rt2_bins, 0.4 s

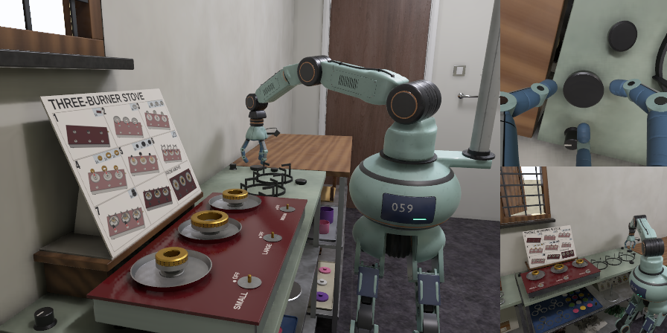R -410 -571 47, 0 0 -100, 99 -17 0, 70, tips 0 -43 146, 37 22 147, -37 22 147. Base. Camera 1237 -171 408, -94 -25 -23, -25 97 0

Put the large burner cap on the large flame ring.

0 127 129 115 128 128 128 128 128 128 128 128 128 128 128 128 128 128 128 128
